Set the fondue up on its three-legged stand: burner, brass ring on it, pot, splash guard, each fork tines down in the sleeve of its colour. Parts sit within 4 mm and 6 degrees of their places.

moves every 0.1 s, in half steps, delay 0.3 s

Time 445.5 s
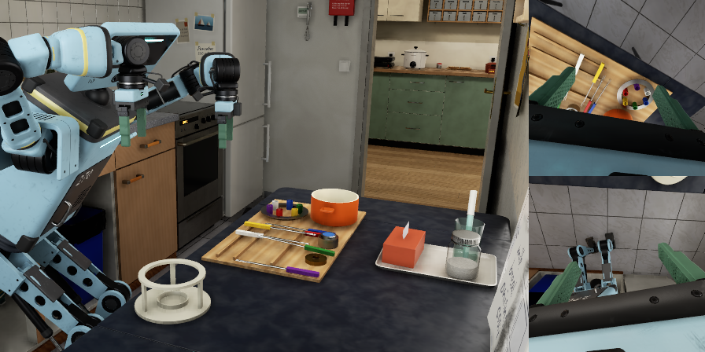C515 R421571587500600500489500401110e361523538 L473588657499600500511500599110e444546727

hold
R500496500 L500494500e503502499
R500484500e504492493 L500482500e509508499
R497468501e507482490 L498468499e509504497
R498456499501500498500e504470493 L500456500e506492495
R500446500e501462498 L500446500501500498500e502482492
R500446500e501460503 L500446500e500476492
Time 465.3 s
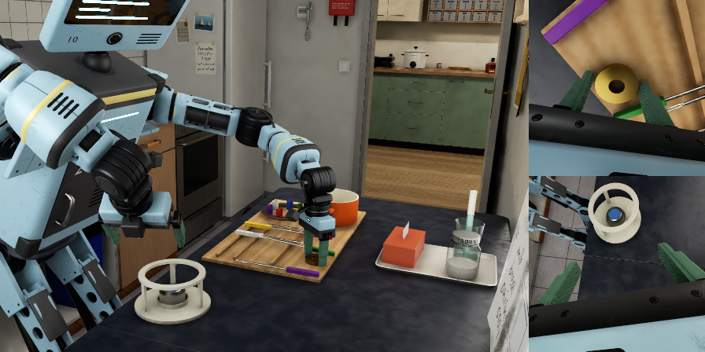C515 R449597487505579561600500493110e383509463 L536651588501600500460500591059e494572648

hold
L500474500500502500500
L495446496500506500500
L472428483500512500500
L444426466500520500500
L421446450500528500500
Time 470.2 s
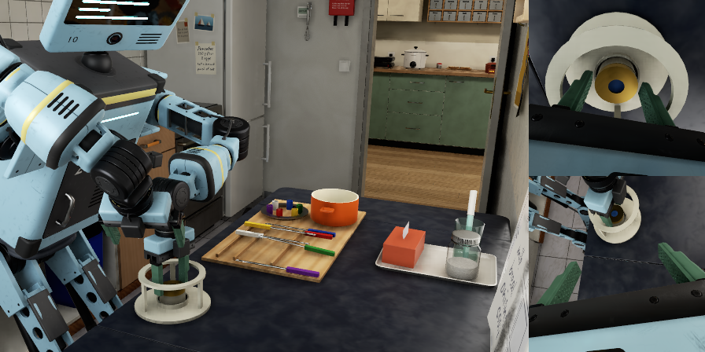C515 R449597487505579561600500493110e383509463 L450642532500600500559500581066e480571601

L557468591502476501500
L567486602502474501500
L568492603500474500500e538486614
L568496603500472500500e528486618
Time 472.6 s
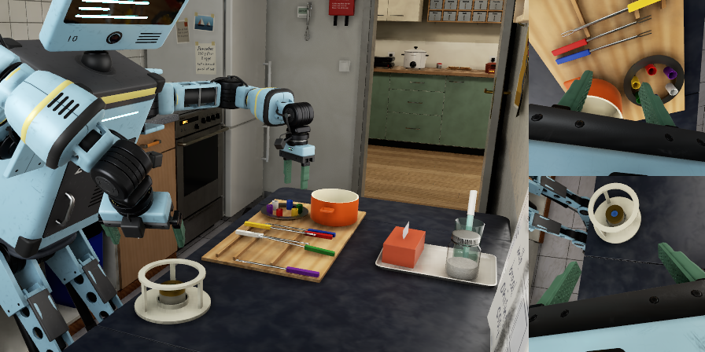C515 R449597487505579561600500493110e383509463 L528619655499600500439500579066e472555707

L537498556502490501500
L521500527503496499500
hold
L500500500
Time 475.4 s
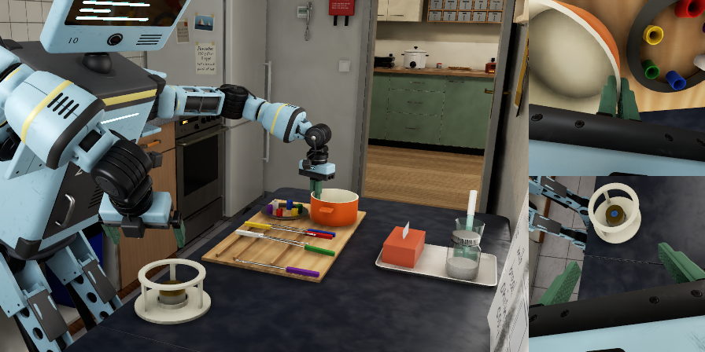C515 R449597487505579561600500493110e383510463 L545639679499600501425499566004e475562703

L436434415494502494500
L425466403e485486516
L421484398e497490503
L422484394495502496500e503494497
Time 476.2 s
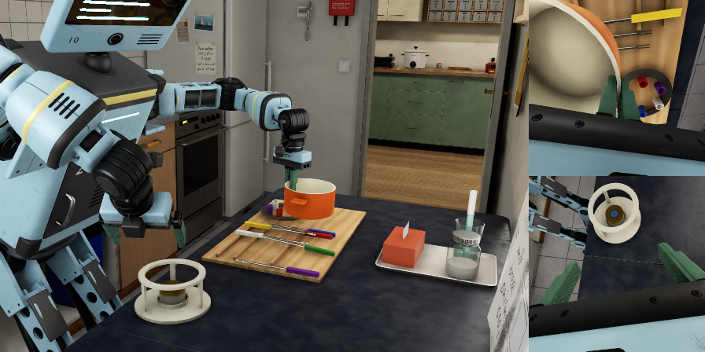C515 R449597487504579561600500493110e383510463 L520623649499600502426497567005e472556707

L419486397e536498452
L421484398e540500439
L420488400494502498500e542498431
L421486398e543498415
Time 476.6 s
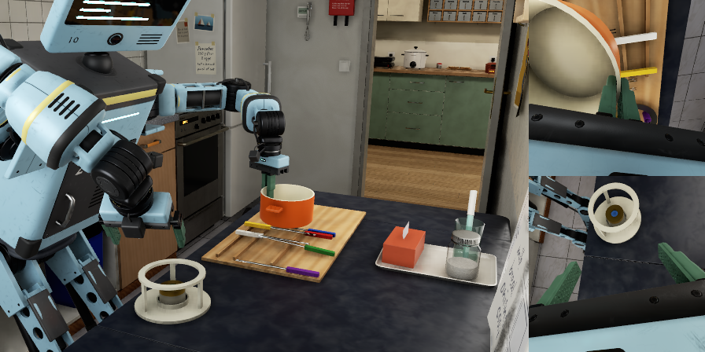C515 R449597487505579561600500493110e383510463 L503621627499600502427498569005e478556700

L420486400495504496500e540498404
L420486400e537496396
L420486400e529502387
L420486400e520500376
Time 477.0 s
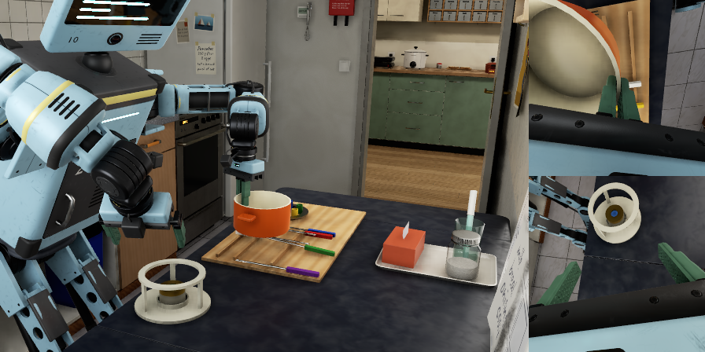C515 R449597487504579561600500493110e383510463 L485619605499600502428498569005e489556683

L420486400495502496500e511496376
L420486402e500498372
L422484402495502496500e489498375
L422486400494502498500e477496378
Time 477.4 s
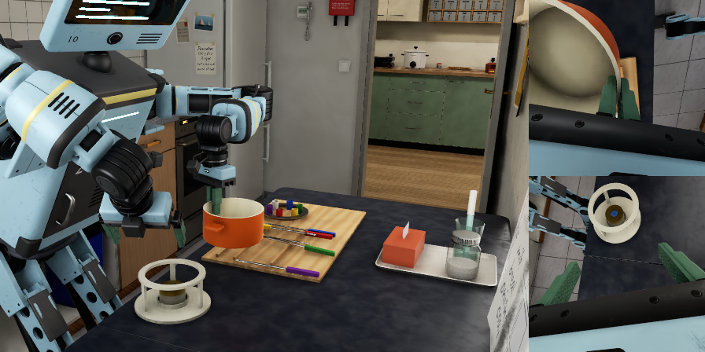C515 R449597487504579561600500493110e383509463 L467618582499600502429498570005e496556657

L422488400e465496378
L425488405495502496500e458496386
L438488424e462496413
L456490446495502496500e467496437
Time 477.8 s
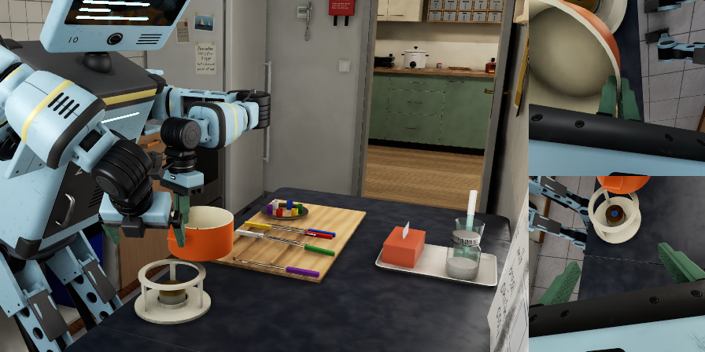C515 R449597487504579561600500493110e383509463 L450616560498600502430497571005e494556628

L480492471e482494469
Le496494492
hold
L504492501
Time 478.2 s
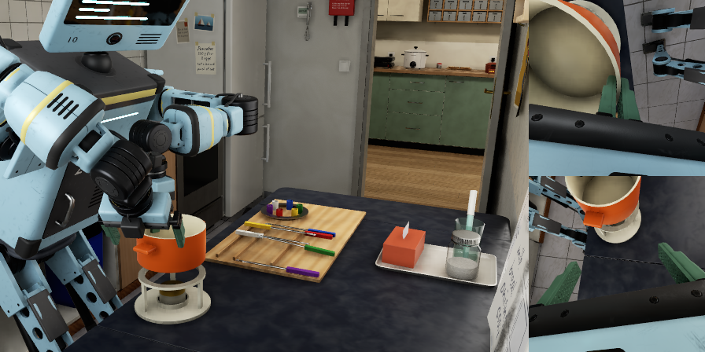C515 R449597487505579561600500493110e383509463 L437615545499600502431498572005e485557607

L502492501494500494500
hold
L503500499495500494500
L506512495494500492500
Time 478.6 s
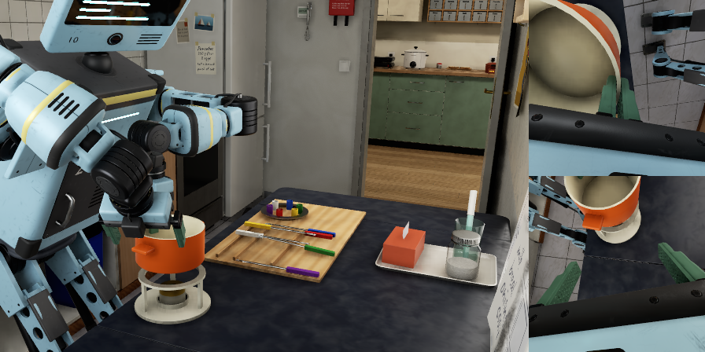C515 R449597487505579561600500493110e383510463 L438615545499600501431498572005e485557606

L504520495
L501520496495500494500
L503516499
L502514501
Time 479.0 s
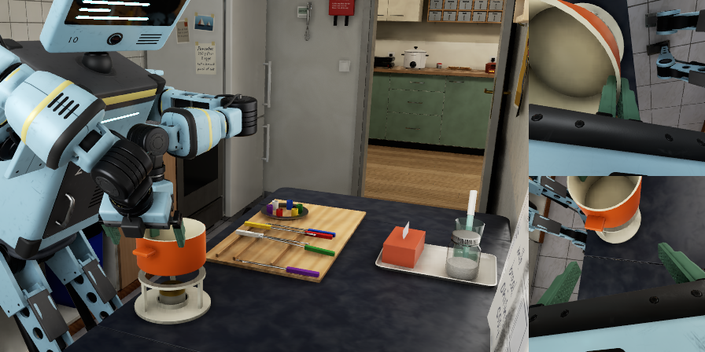C515 R449597487505579561600500493110e383510463 L438618545502600500431502572005e485557606

L502508501
L501500498
hold
hold
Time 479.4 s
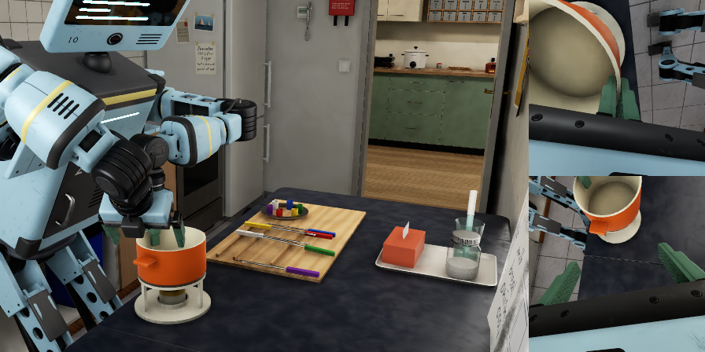C515 R449597487505579561600500493110e383510463 L438623545502600500431502572005e484560606

L501500498498500499515
hold
hold
hold
hold
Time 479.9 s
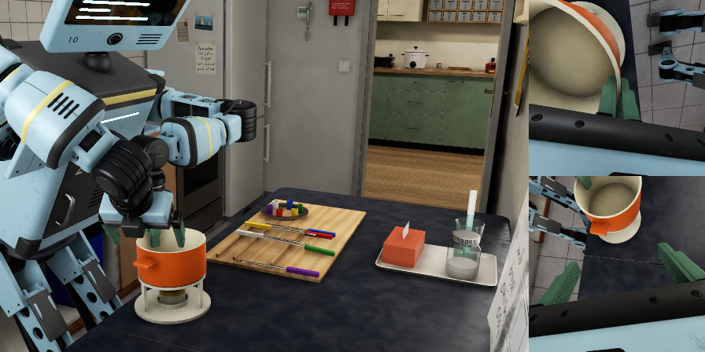C515 R449597487505579561600500493110e383510463 L438623544501600500430501572010e484561606

hold
L500474500
L503444505
L516424522500498500500
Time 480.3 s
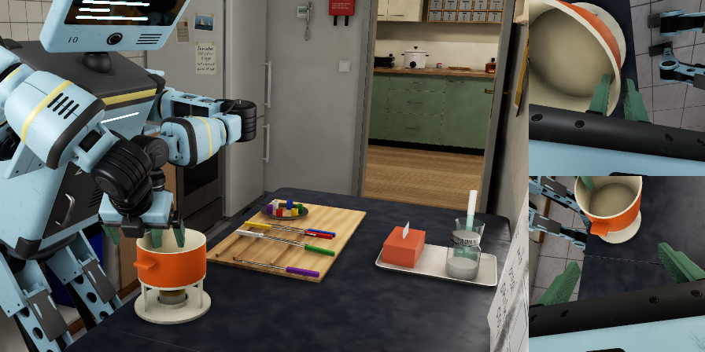C515 R449597487505579561600500493110e383510463 L438623544502600499431502572020e484560606

L532422544502496501500
L551454570502492501500
L566494590500492500500e541490605
L574514598500492500500
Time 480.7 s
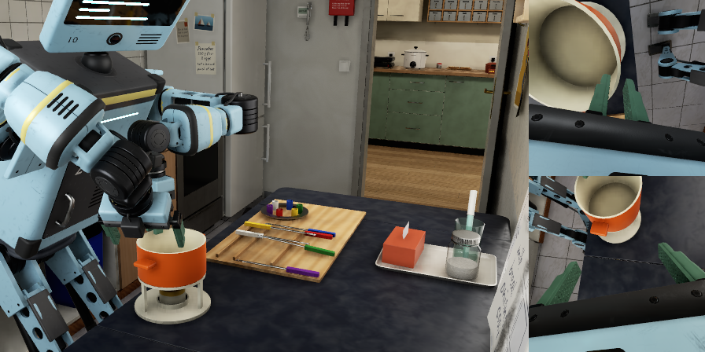C515 R449597487505579561600500493110e383510463 L440613546502600499430503572020e486555608

L574518598502492501500
L574520598502490501500
L574518598500490500500
L574518598500490500500
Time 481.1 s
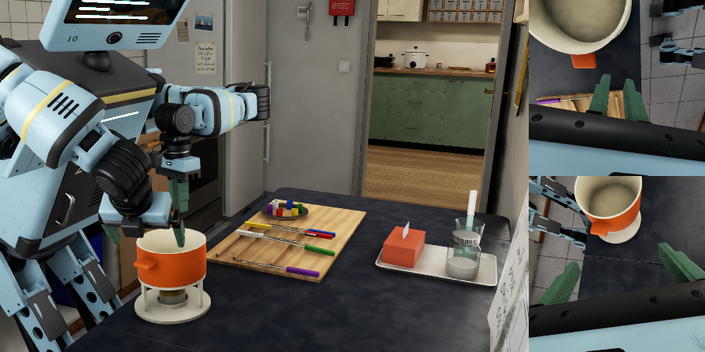C515 R449597487505579561600500493110e383509463 L453608565502600499426503567020e494552630

L574520598502490501500e484504627
L574520598502490501500
L573518596502490501500
L572518598502490501500
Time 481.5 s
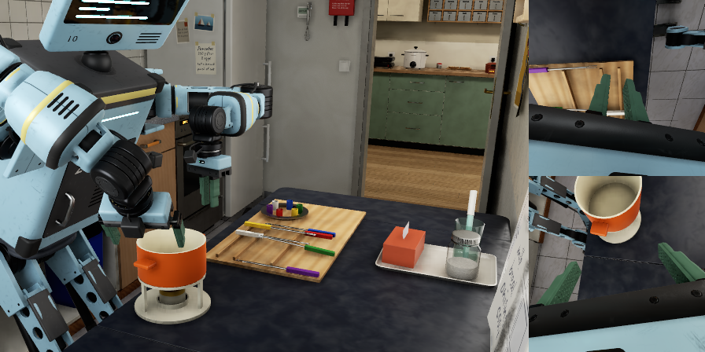C515 R449597487505579561600500493110e383509463 L469612586502600499421502562020e495555660

L574518598500488500500
L576518599500488500500e447502588
L572518598502490501500e449498576
L572518598503490499500e454496561
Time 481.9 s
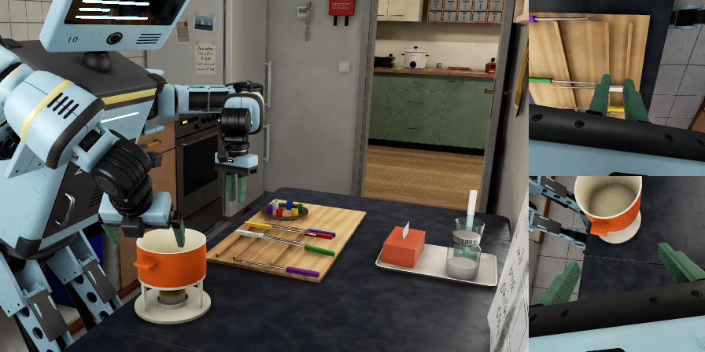C515 R449597487505579561600500493110e383509463 L485617608501600499417501556020e487557686

L574518598503490499500
L573516596500490500500
L573516596500490500500
L574520598500490500500
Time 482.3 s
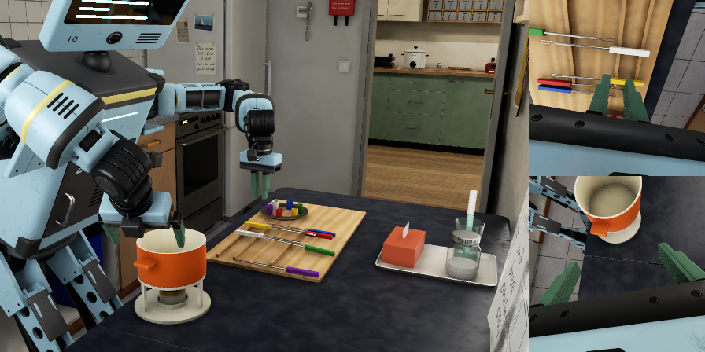C515 R449597487505579561600500493110e383510463 L501621630501600500412501548020e476557703

L574520598500492500500
L572518598502492501500
L568516592503494499500
L556514574501496498500e506498495
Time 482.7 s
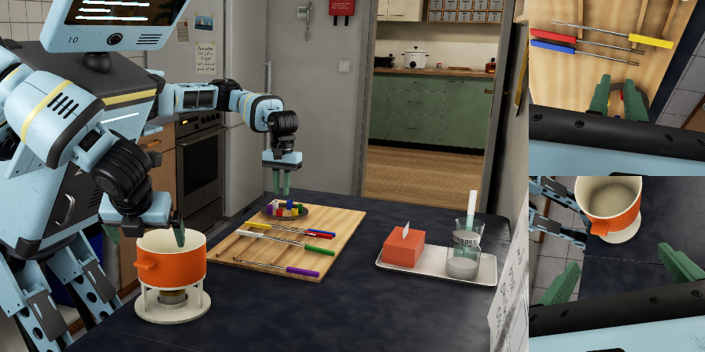C515 R449597487505579561600500493110e383510463 L517625652500600499409500541020e468558711

L542512553500496500500
L523506526
hold
hold
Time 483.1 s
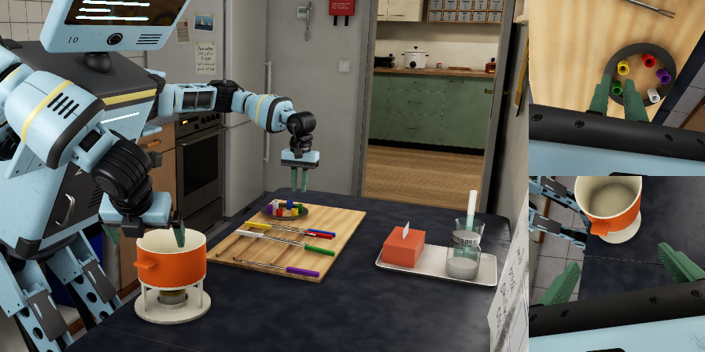C515 R449597487505579561600500493110e383510463 L532629672500600500407500537020e467558712

hold
L502518501501500498509
L504540499501502498500
L504556499
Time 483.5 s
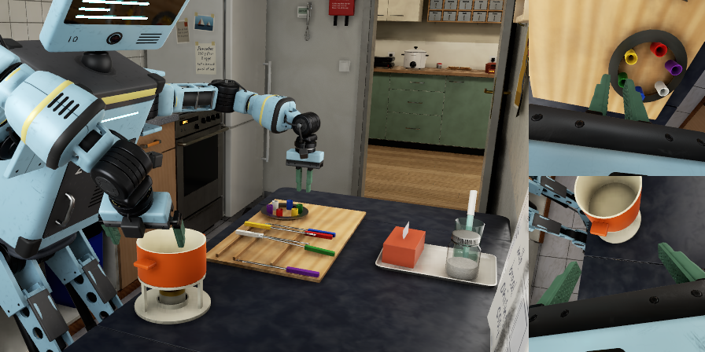C515 R449597487505579561600500493110e383509463 L535630675500600500407500536020e468558711

L504562499500502500500
L503560499
L500554500
L500540500
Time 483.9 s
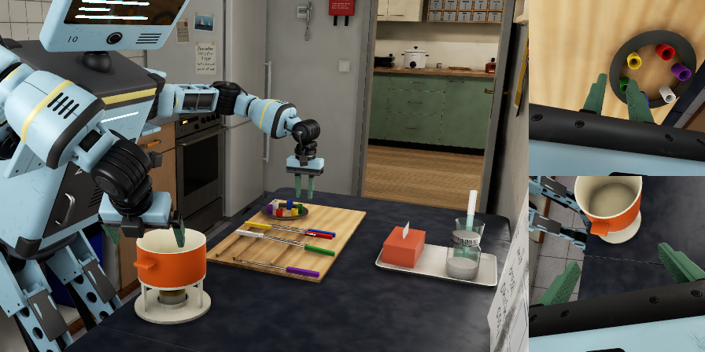C515 R449597487505579561600500493110e383509463 L535637675500600500407500537029e469560710

L500528500
hold
L500504500
hold
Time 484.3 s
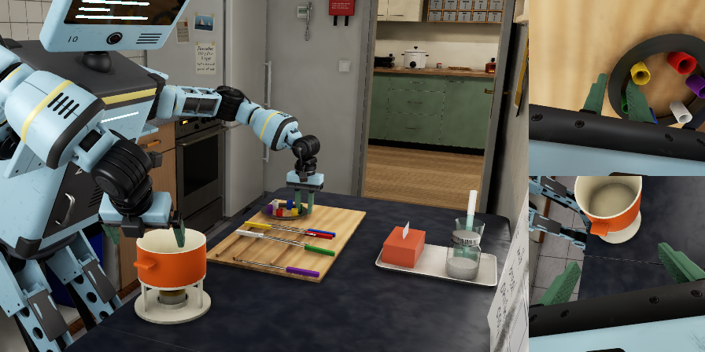C515 R449597487505579561600500493110e383509463 L535649675500600500407500538029e471564707

hold
L500500500500500500481
hold
hold
hold
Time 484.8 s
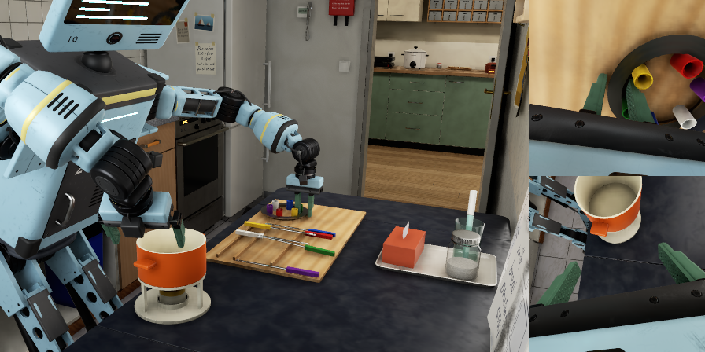C515 R449597487505579561600500493110e383509463 L536651675500600500407500537029e472565707

hold
hold
L500472500
L499444497
L492414485
